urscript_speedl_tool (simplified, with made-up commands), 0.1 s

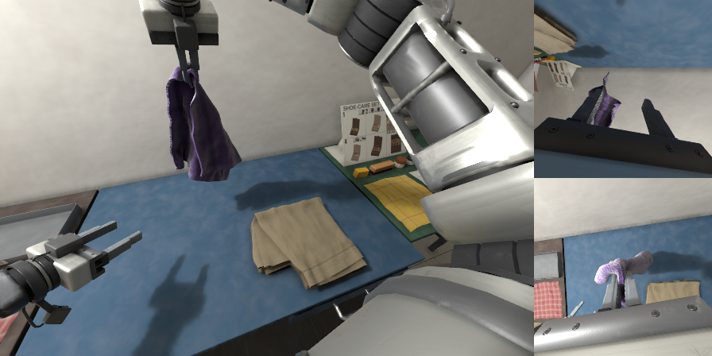R -166 93 437, -23 90 37, 90 5 43, 8. L -334 369 222, 30 42 86, -94 -3 34, 68. Base. Head -28 42. Camera 1362, 0 67 74, 100 0 0

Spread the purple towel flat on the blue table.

right: speedl(in_tool([-0.063, -0.103, -0.015, 0.06, -0.13, 0.08]), a=5)
right: rq_move(236)
left: speedl(in_tool([0.006, -0.011, -0.005, 0.00, -0.19, -0.04]), a=5)
left: rq_move(98)
set_base([0.000, 0.000, 0.00])
set_head([0.00, 0.00])
